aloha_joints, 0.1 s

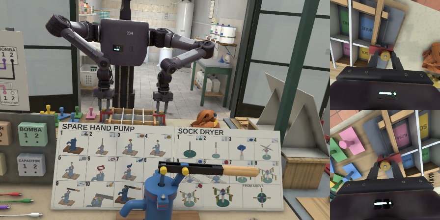R joints 102 22 -130 124 -54 -9 -158, 315 -95 108, -1 0 -100, 30 96 0, 37. L joints 78 67 -105 128 -71 -20 158, 316 244 109, 0 -1 -100, -17 98 -1, 37. Torso joints 835. Base. Camera 1819 78 664, -93 12 -34, 9 99 8
[1.354, 1.170, -1.830, 2.228, -1.243, -0.342, 2.756, 0.33, 1.780, 0.386, -2.277, 2.162, -0.934, -0.159, -2.760, 0.34, 0.835, 0.000, 0.000, 0.000]

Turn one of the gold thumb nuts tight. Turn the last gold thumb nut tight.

[1.345, 1.169, -1.819, 2.227, -1.247, -0.341, 2.860, 0.00, 1.789, 0.376, -2.288, 2.161, -0.923, -0.154, -2.859, 0.00, 0.835, 0.000, 0.000, 0.000]
